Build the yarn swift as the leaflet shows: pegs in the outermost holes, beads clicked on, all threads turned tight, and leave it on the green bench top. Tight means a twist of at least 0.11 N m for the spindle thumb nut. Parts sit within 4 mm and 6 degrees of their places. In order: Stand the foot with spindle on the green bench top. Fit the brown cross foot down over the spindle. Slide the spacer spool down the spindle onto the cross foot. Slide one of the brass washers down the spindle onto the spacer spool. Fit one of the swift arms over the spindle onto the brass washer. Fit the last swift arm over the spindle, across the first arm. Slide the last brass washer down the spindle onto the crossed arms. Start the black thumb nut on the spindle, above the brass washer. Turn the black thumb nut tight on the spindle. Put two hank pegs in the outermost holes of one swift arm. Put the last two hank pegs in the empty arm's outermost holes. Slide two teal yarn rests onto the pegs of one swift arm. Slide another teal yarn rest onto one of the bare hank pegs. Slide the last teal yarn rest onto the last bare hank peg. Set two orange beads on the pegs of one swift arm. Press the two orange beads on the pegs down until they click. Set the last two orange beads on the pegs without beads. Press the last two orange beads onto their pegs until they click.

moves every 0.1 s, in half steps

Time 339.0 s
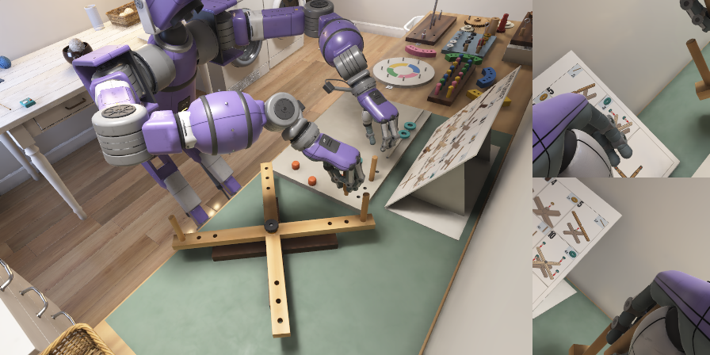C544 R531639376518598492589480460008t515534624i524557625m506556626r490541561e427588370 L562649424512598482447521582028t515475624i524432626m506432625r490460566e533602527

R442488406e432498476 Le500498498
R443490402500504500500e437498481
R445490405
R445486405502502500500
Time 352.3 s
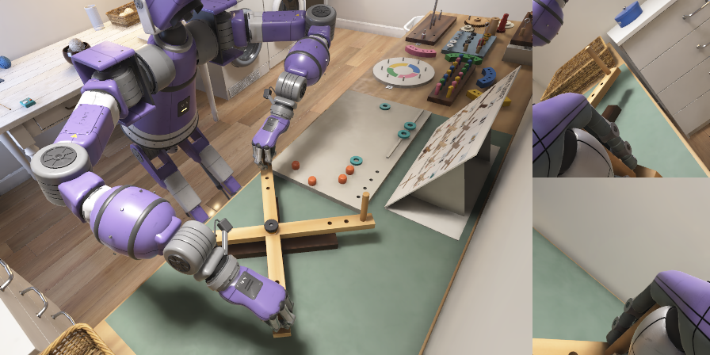C544 R492661317519598491587479455008t515534624i524557626m506556626r490541561e396603363 L485662427493599486560515578008t515467625i524445626m507443625r490459561e534604518

R500536500 L500520500
R498536500 L502522500
R498534500 L502524499
R498524500
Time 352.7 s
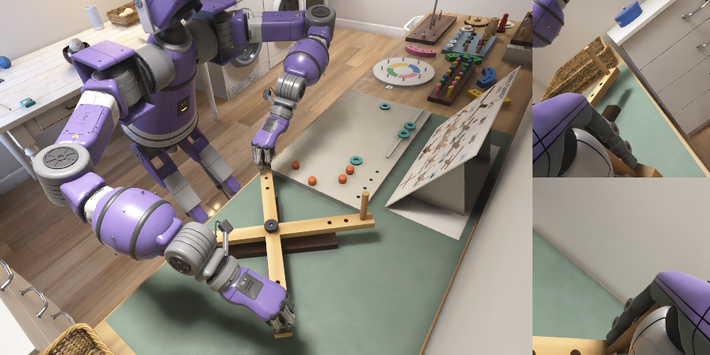C544 R492662317520597491586478455007t515535624i524558626m506556626r490541561e397604363 L485662427494599485560515578007t515465624i524445626m507442626r490459561e534604517

R498516500 L504518499
R498508500e502492499 L504508499
R498502500 L502498499t500497499m500502499
R500500500t500501500i500499500m500499500 Lt500499500i500501500m500501500
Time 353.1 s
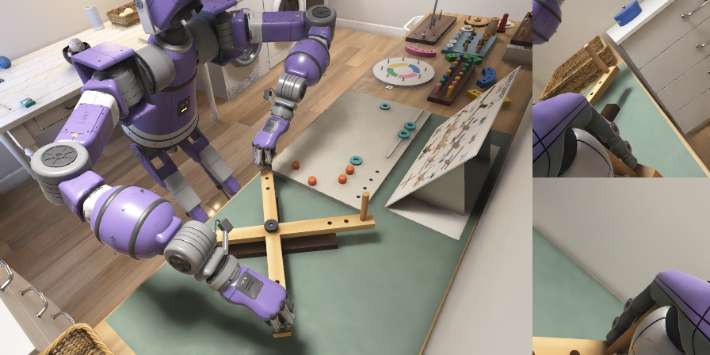C544 R492662317519598491587479455008t515534624i524558626m506556626r490541561e397602363 L485662427493599486560515578008t515466625i524445626m507442625r490459561e534604517

Rt500500499i500501500m500501500 Lt501500500i500499500m500499500
Rt500499500i500502500m500502500 L500500500t500501500i500498500m500498500
Rt500498500i500502500m500502500 Lt500501500i500497500m500497500
Rt500498500i500503500m500503500 Lt500502500i500497500m500497500
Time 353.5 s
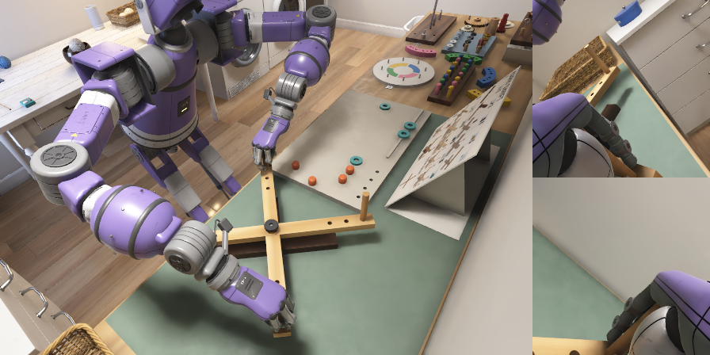C544 R492662317519598491587479455011t515533624i524560626m506558626r490541561e396602363 L485662427493599486560515578011t515468625i524443626m507440626r490459561e534604518

Rt500494500i500507500m500507500r500500501 Lt500505500i500493500m500495500r500500501
Rt500491500i500510499m500511499r500499503 Lt500511499i500488499m500491499r500501503
Rt500493500r500499504 Lt500509500m500493500r500501504
Ri500504500m500505500r500499504 Lt500507500i499494500
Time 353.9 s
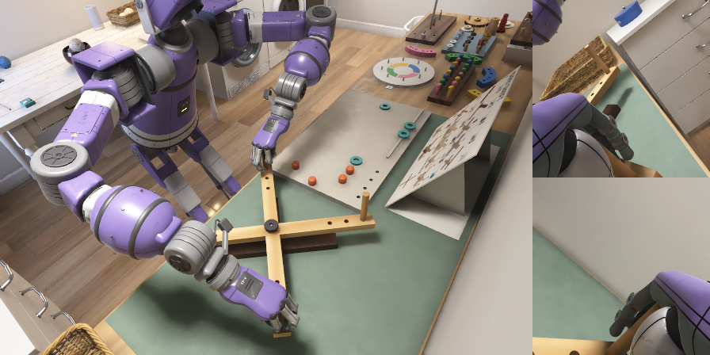C544 R492662317519598491587479455026t515526624i524567625m506567625r490541562e396602363 L485662427493599486560515578025t515474624i524434625m507433625r490460563e534604518

Lt500504500r500500502
hold
R500498500r500500501 L500498500r500500501
R500482500 L500482500
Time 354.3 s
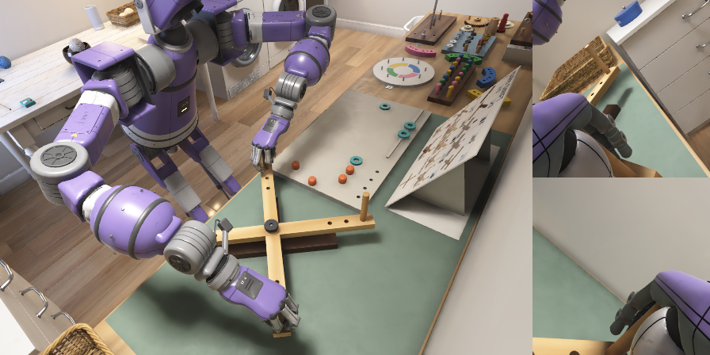C544 R492661317519598491587479455031t515524624i524569626m506570626r490540566e396602363 L485662427493599486560515578033t515478624i523431626m507431626r490460565e534604518

R500462498 L500462500
R500444500 L500444500t500497500e501466504
R500440502 L500438500e500462502
R500434500 L500436500
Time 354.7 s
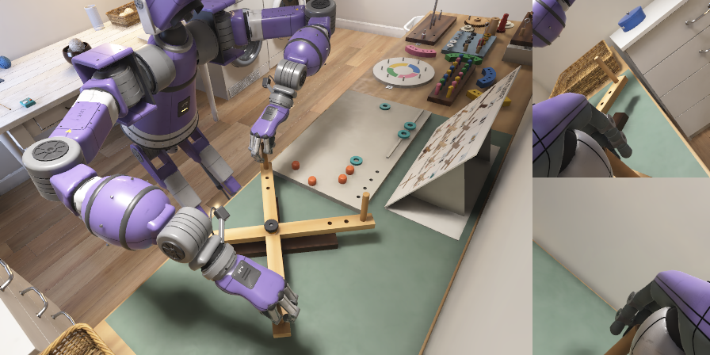C544 R492651317519598491587479455031t515524624i524569626m506570626r490540566e395598363 L485651427494599486560515578031t515477624i523431626m507431626r490460566e534598518

R500434498 L500434500
R499434498 L500432498
R497436497 L503436497
R497442493 L505442495
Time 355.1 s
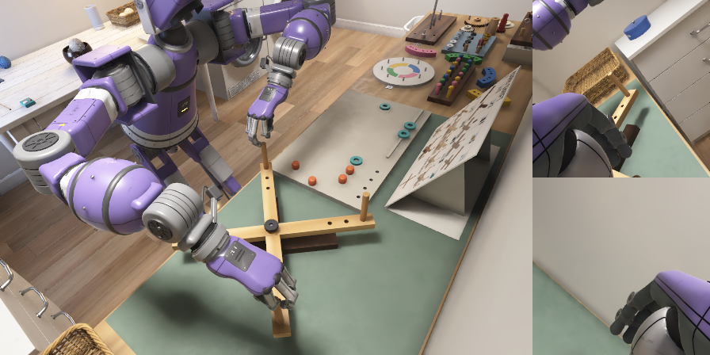C544 R491638317519598491587479455031t515524624i524569626m506570626r490540566e394594363 L485639427493599486560515578030t515476624i523431626m507431626r490460566e533592519

R498454491e505478503 L508454494e499478496
R497474495 L505474495e499484496
R499492498 L502492499e498492501
hold
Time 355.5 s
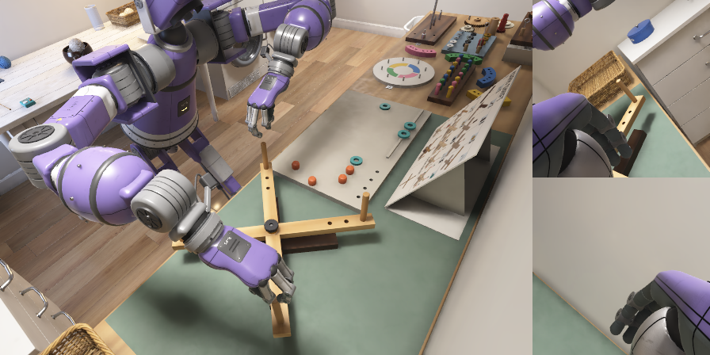C544 R491630315519598491587479455031t515524624i524569626m506570626r490540566e394591364 L486631426493599486560515578030t515476624i523431626m507431626r490460566e533589519

hold
Rt500500501
Rt500496501i499505501m500496497
Rt500486502i497517502m499483486
Rt500473501i496529500m499476469
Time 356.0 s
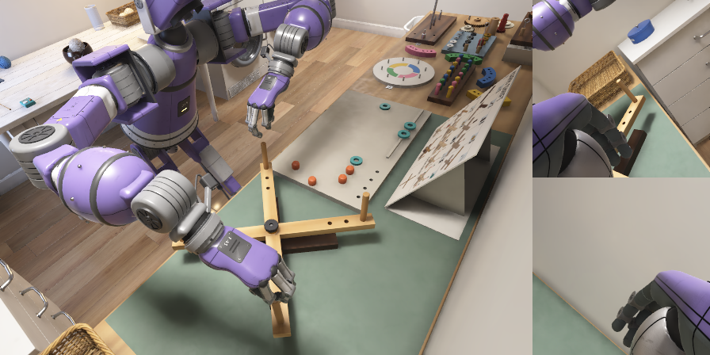C544 R491630315519598491587479455035t515520625i523575627m506564621r490540566e395591364 L486631426493599486560515578030t515476624i523431626m507431626r490460566e533589519

Rt501470498i494529497m500478460
Rt500477497i494520496m501492467
Rm501500481
Rm501500491
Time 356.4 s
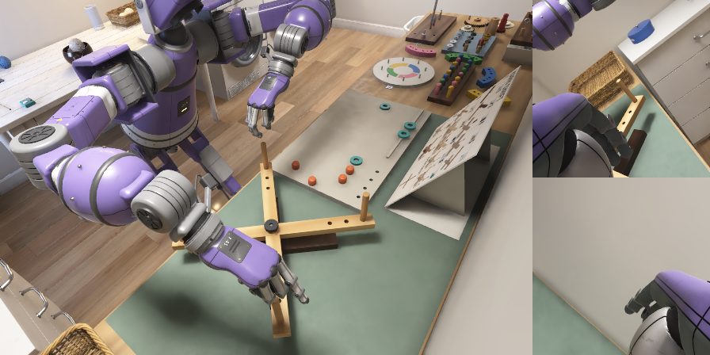C544 R491630315519598491587479455072t515489623i516606624m506545578r490540566e395591364 L486631426493599486560515578030t515476624i523431626m507431626r490460566e533589519

Rm500499495
hold
Lt500503501i500495501m499504498
Lt500514502i498483502m498517486
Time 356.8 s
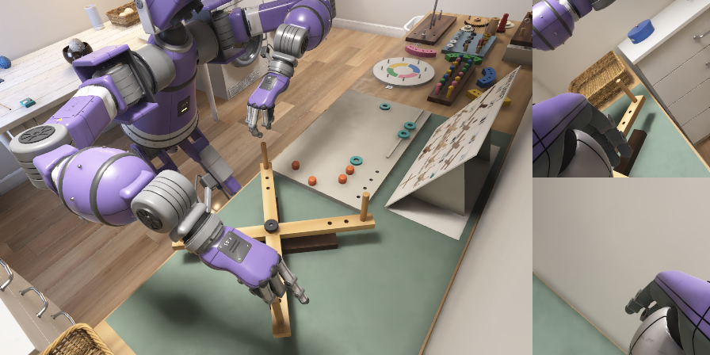C544 R491630315519598491587479455071t515488623i516606624m506544574r490540566e395591364 L486631426493599486560515578032t515478625i523428626m506433624r490460566e533589519

Lt500527501i495473501m499526466
Lt500531498i494471497m500519461
Lt500524497i494480496m501508465
Lm501502483
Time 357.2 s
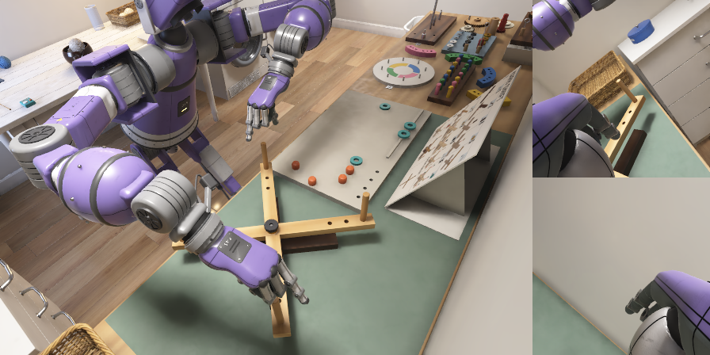C544 R491630315519598491587479455071t515488623i516606624m506544574r490540566e395591364 L486631426493599486560515578065t515508624i517400626m506456584r490460566e533589519

Lm501502493
Lm500500496
R501500504t500506501i499497501 L504502501t500494501i499503501
R511508523502496500500t500512501i499492501 L520508509500492502500t500488501i499509501
